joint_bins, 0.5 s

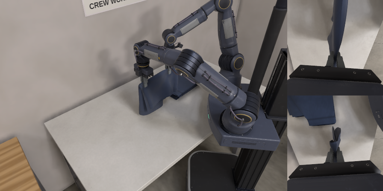R joints -32 21 -20 104 -14 61 151, 423 -154 277, 0 0 -100, -76 65 0, 9. L joints -14 53 26 63 -38 81 -87, 548 -8 276, 0 0 -100, -76 65 0, 8. Torso joints 583. Base. Camera 359 970 983, 15 -77 -62, -99 -16 -5

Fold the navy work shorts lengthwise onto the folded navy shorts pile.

128 128 128 128 128 128 128 10 128 128 128 128 128 128 128 11 128 128 128 128
